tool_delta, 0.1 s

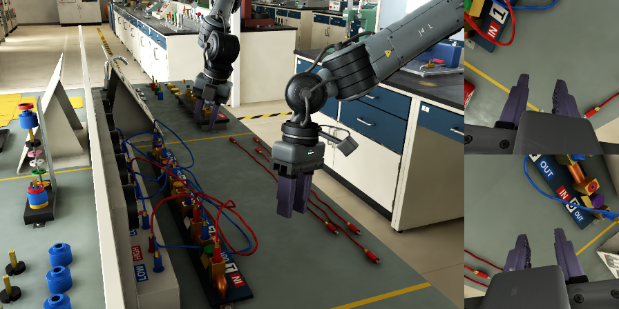R -78 359 1102, -26 96 12, -95 -28 15, 32. L 108 384 669, -8 98 -17, 72 17 67, 32. Base. Camera 493, 0 39 92, 100 0 0

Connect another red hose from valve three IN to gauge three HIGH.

R464489510500487486500 L503525501500486509500 B500500500
